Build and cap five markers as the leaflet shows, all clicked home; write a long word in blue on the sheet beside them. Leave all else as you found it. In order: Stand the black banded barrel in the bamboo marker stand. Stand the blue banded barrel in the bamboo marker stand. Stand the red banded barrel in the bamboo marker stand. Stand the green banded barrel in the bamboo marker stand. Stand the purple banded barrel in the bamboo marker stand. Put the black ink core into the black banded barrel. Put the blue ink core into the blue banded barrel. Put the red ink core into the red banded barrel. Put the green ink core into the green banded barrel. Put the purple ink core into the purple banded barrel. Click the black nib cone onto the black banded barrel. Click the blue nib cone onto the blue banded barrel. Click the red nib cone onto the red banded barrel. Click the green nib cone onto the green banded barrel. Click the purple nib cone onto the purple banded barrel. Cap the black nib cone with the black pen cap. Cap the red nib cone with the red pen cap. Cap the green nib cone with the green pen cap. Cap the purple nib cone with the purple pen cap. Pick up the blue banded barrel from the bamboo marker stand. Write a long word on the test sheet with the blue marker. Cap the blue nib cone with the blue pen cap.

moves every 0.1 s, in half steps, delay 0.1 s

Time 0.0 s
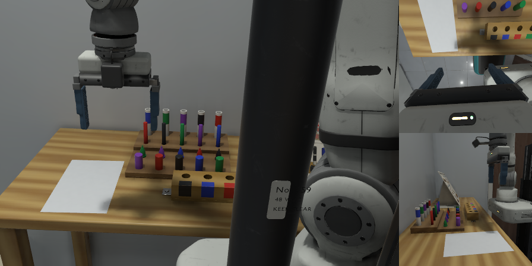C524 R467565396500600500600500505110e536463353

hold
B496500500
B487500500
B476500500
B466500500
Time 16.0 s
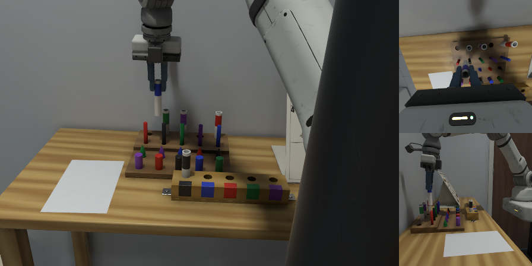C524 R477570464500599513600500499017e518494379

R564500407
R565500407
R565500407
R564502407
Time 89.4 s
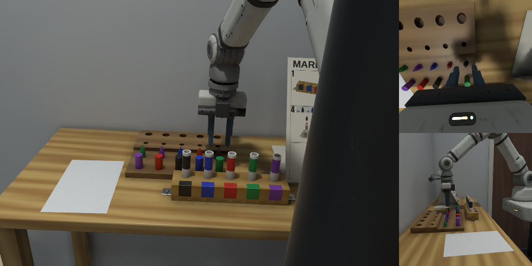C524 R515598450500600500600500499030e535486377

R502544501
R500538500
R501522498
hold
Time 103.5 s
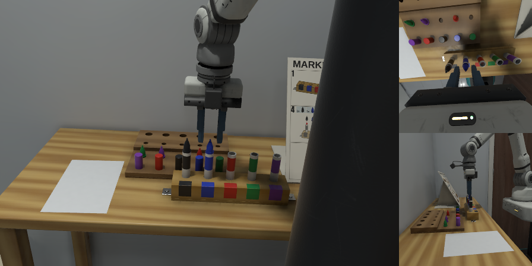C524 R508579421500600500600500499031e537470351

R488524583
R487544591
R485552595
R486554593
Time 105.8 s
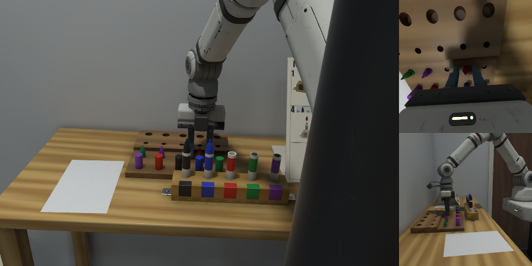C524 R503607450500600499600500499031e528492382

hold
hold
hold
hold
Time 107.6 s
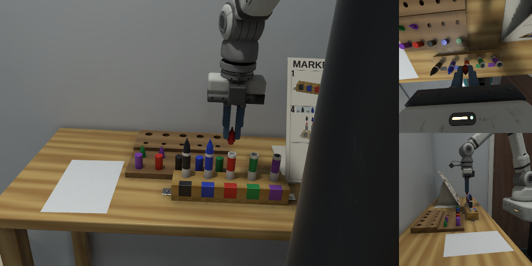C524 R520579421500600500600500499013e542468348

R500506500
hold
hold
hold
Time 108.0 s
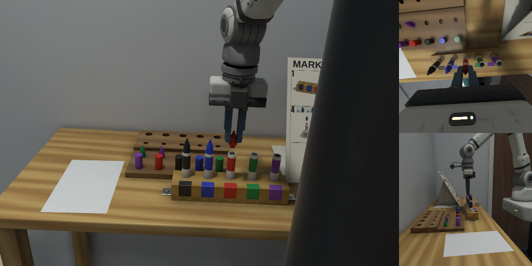C524 R520581420500600499600500499013e542468348

hold
R501502498
R500504494
R500508494
R500508496
R499510497
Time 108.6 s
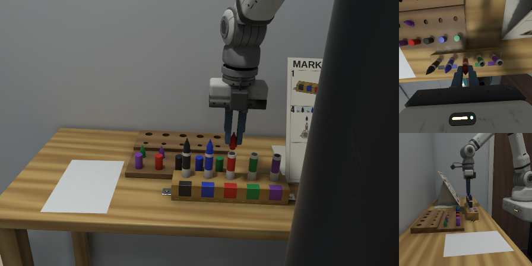C524 R520581419500600499600500499013e542468348

R499512497
R501512498
R500510500
R500508500
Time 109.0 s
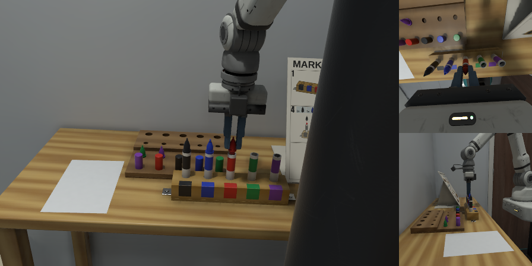C524 R520584419500600499600500499013e541468349

hold
hold
hold
R500506500
R500512500
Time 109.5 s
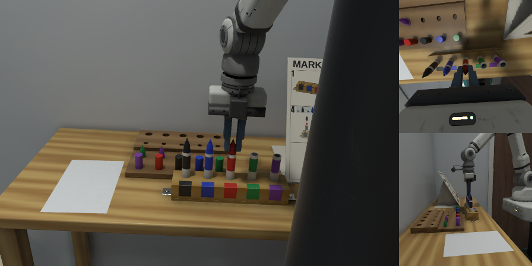C524 R520585419500600499600500499013e541469350

R500516500
R501520498
R501520498500500500500
hold
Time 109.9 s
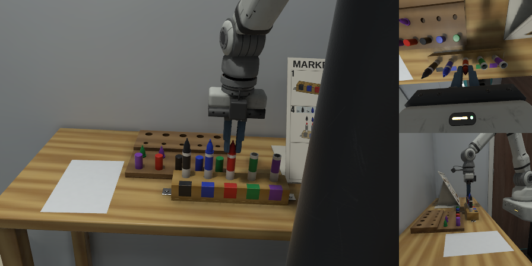C524 R520586419500600500600500499013e541469351

hold
hold
R500506500
R500500500498500499515
hold
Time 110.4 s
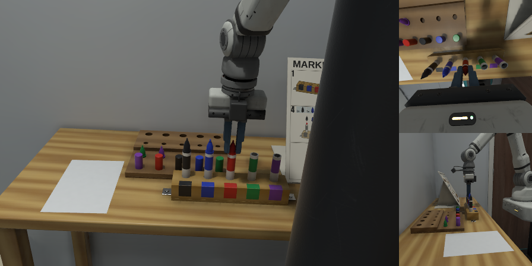C524 R520586419500600500600500499013e541469350

R501500498
hold
hold
hold
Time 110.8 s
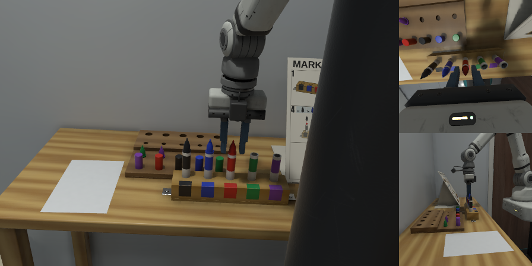C524 R520586419500600500600500499028e541469350

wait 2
R500474500
R497450503500500500503
R486442510
R467450519
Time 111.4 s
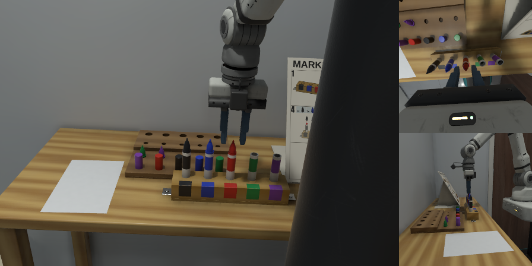C524 R519578419500600500600500499031e542467347

R442482534
R425516546
R415534553
R414536553
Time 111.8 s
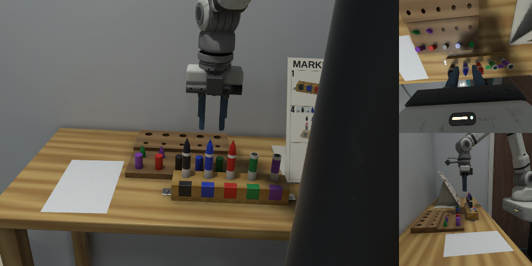C524 R504578429500600499600500499031e535472356

R414534551
R414534551
R414534553
R414534553
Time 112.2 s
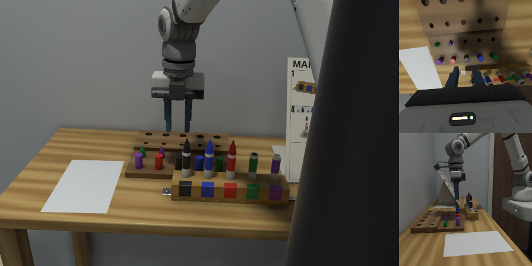C524 R488585438500600499600500499031e526480365

R414534553
R419534548
R441538535
R467542519
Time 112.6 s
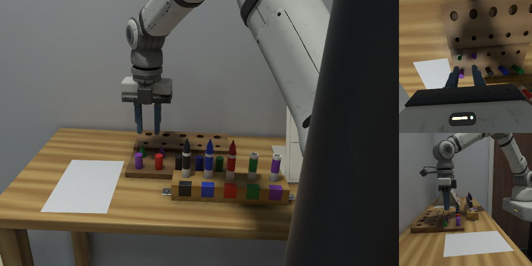C524 R469593449501600499600499499031e513496378

R486530508
R495514502502500501500
R500504500
hold
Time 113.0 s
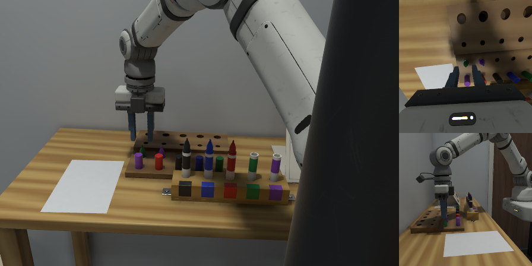C524 R467597451500600500600500499031e511499380

hold
hold
hold
R501520498
R501538496
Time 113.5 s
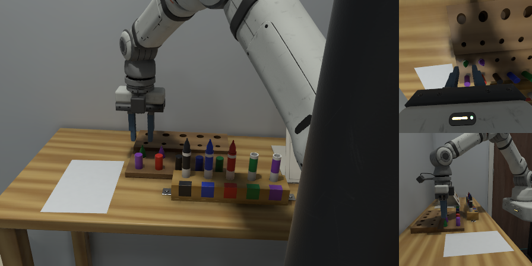C524 R467598451500600500600500499031e511499380

R501544498
R500536500
R501524498
hold
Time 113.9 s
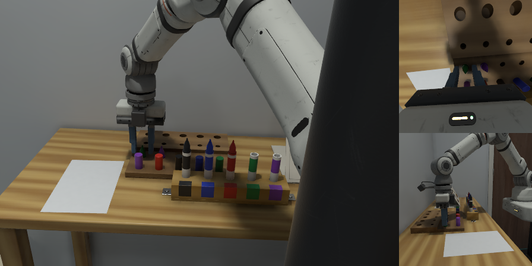C524 R467607450500600500600500499031e510502382

hold
R500498500500500500469
hold
hold
hold
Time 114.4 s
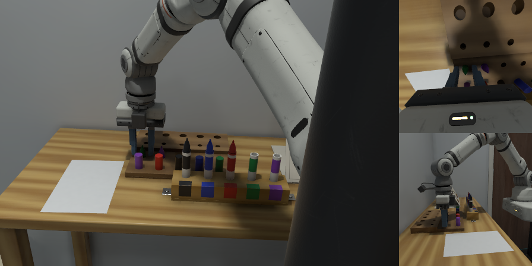C524 R467607450500600500600500499027e510502382

hold
hold
hold
hold
R500476500
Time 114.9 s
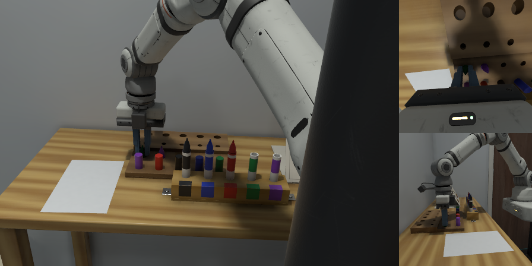C524 R467607450500600500600500499013e510502382

R505452498
R529440485
R558444473
R576448465
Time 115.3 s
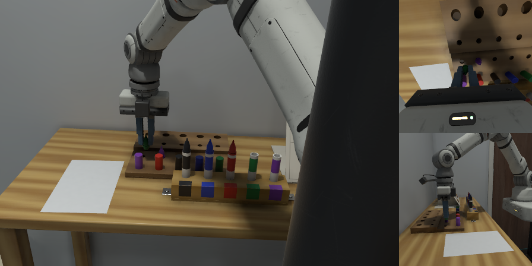C524 R471598448500600500600500499013e512497379

R583456461
R586460460
R588460459
R588460459
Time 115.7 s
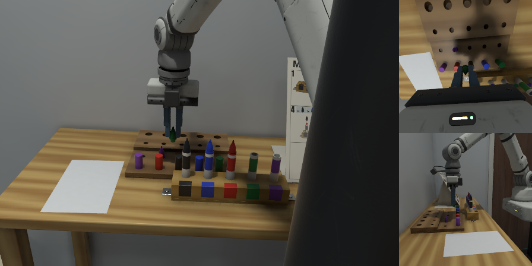C524 R489588440500600500600500499013e524484370

R587460458
R586460460
R586460460
R588460459
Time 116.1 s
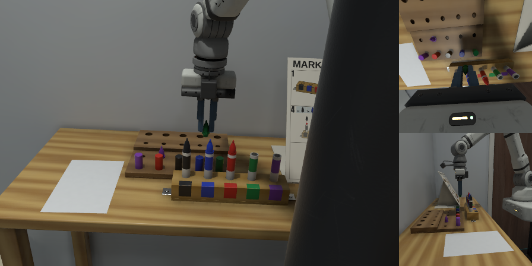C524 R508580431500600500600500499013e535474359

R588464459
R586478460
R580496464
R554522476
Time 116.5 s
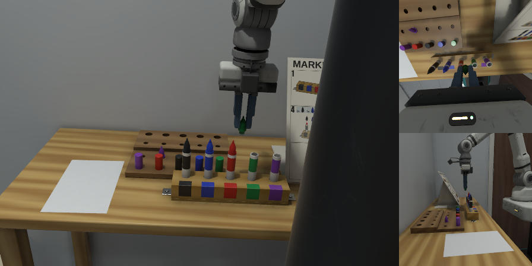C524 R527574422500600500600500499013e544467346

R524540488
R505534498
R502518501500500500500
hold
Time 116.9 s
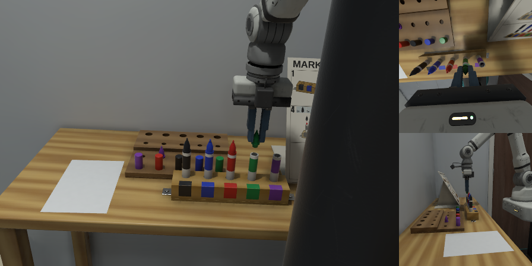C524 R532580420500600500600500499013e546467347

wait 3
R500500500
hold
hold
R499502497
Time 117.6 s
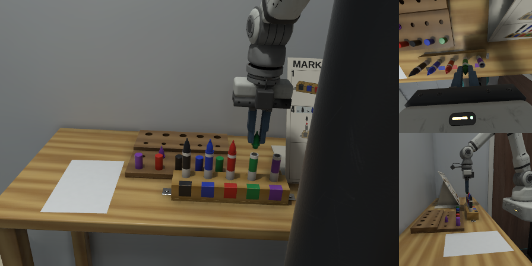C524 R532581420500600500600500499013e546467347

R498504495
R498506493
R500508496
R501510498
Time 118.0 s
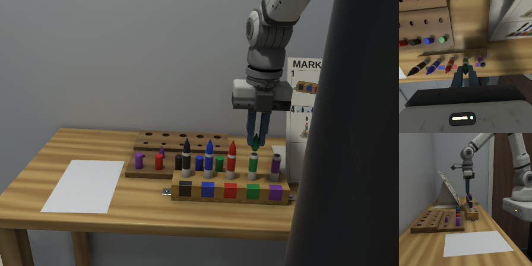C524 R532582419500600500600500499013e546467347

R501512498
R501512498
R501510498
R500508500
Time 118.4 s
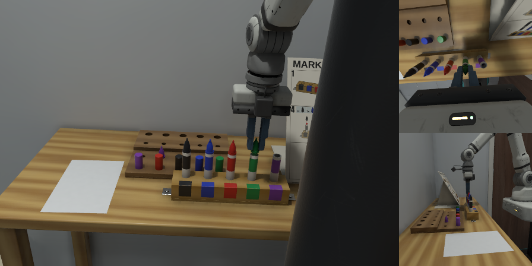C524 R532584419500600500600500499013e546468348

hold
hold
hold
R500506500
R500512500
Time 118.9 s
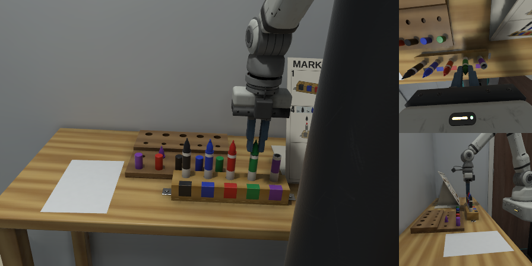C524 R532585419500600500600500499013e546468348

R500516500
R501520498
hold
hold
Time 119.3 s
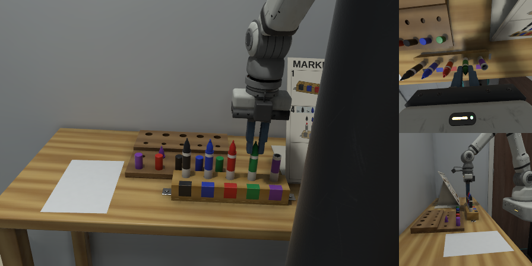C524 R532586419500600500600500499013e545468349

hold
R500506500
R500500500498500499515
hold
R501500498500500500500
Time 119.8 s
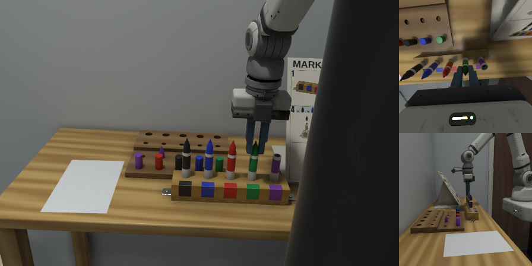C524 R532586419500600500600500499019e545468349

R500498500
hold
hold
hold
R501476498
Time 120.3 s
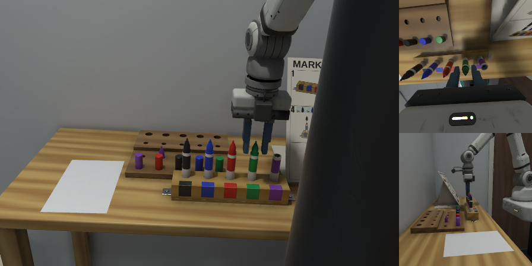C524 R532586419500600500600500499028e545468349

R497452501500500500503
R486440510
R467448519
R444482534
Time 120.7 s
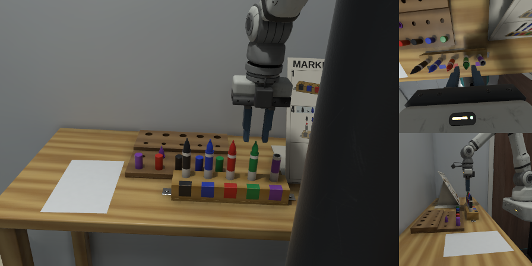C524 R531578419500600500600500499030e546467345

R425518546
R414536553
R412536552
R414532551
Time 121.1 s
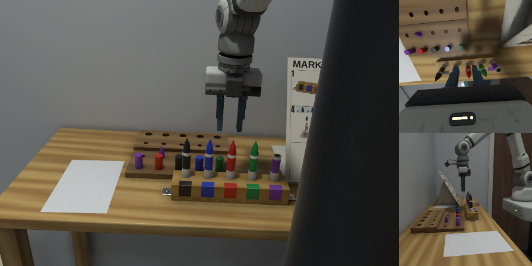C524 R516578429501600499600499499031e539471354

R414534551
R414536551
R414534551
R414534553
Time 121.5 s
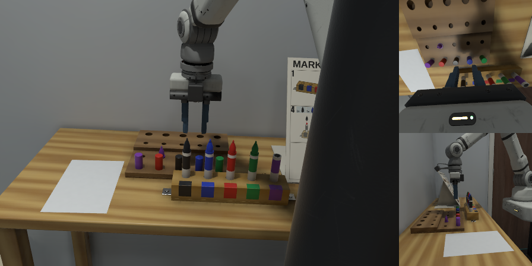C524 R497586439501600499600499499031e529480367

R419536550
R441540535
R467540519
R488528508
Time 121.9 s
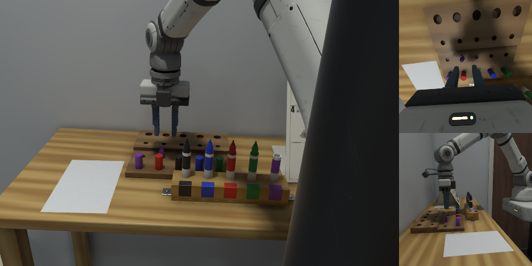C524 R481594449501600499600499499031e519492377

R497514503
R500506500
hold
hold
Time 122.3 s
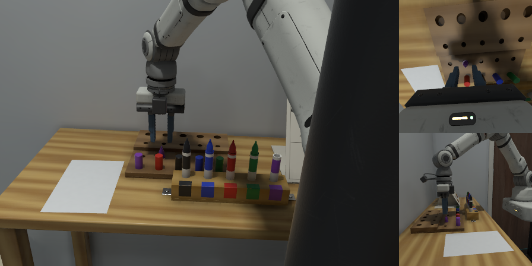C524 R479598451500600500600500499031e517495379

hold
hold
R501518498
R500536496
R499542497
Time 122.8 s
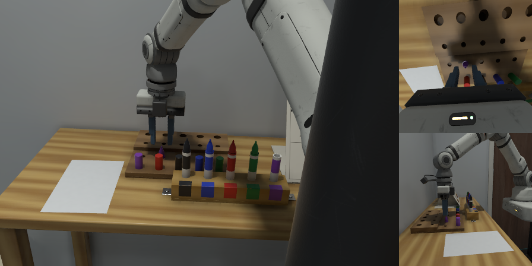C524 R479600450500600500600500499031e517495380

R501536498
R501522498
R500508500
hold
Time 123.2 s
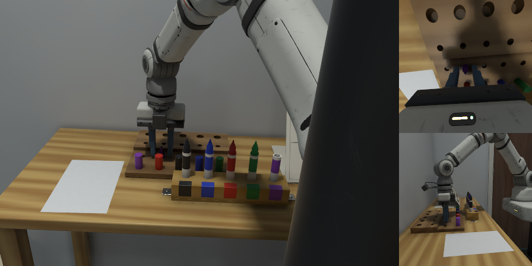C524 R479607450500600500600500499031e516498382

R500498500500500500469
hold
hold
R500500500
hold
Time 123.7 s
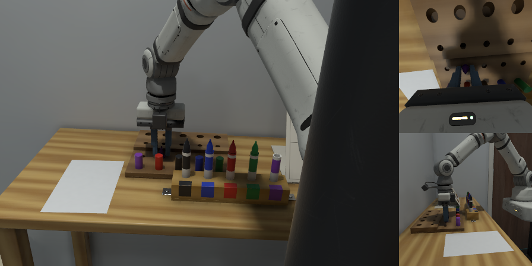C524 R479607450500600500600500499016e516498382

hold
hold
hold
R507476498
R518452492
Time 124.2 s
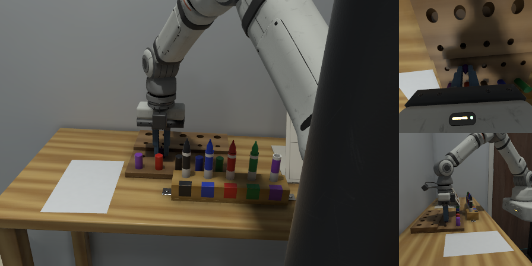C524 R479606450500600499600500499013e516498382

R550442476
R579448462
R594452457
R594452455
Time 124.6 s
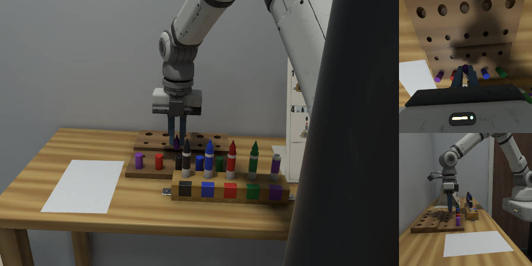C524 R491595444500600500600500499013e523488375

R594452455
R596452455
R596452455
R594452455
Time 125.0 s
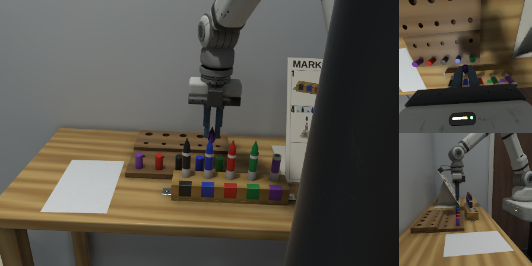C524 R512585435500600500600500499013e535476363

R594450455
R596452457
R596464455
R591480458
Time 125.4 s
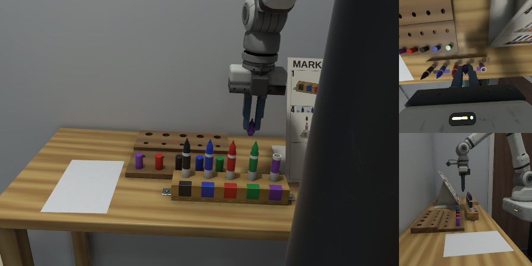C524 R533575425500600500600500499013e545468349

R563512470
R532540484
R512538496
R504518500
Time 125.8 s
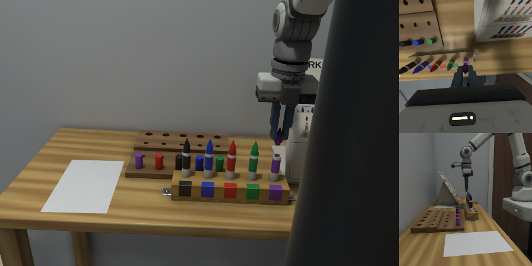C524 R544579420500600499600500499013e550466345

R500506500
hold
hold
hold
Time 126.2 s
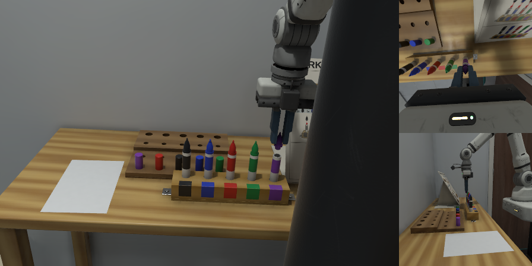C524 R544580420500600500600500499013e550467346

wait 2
R501502498
R500504494
R501508492
R500508494
R499510497
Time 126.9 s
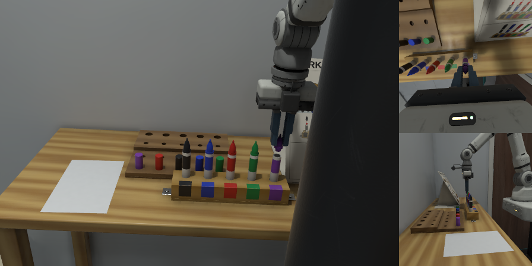C524 R544581419500600500600500499013e550467346

R500512500
R500512500
R501510498
R501500498
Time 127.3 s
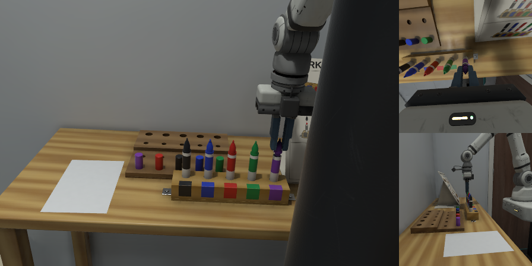C524 R544583419500600500600500499013e550467347

hold
hold
hold
hold
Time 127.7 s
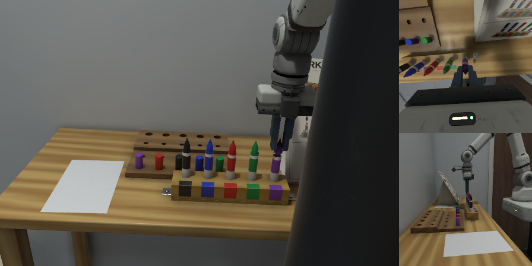C524 R544583418500600500600500499013e550467347

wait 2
R498498499
R498494499
hold
R501500498
R501504498
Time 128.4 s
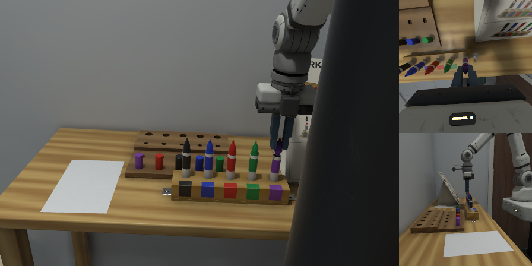C524 R544583418500600500600500499013e550467346

R500506500
R500506500
R500506500
hold
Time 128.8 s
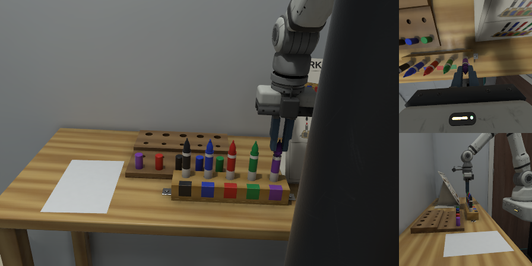C524 R544584418500600500600500499013e550467347

hold
R500500500
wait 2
R500506500
R500512500
R500516500
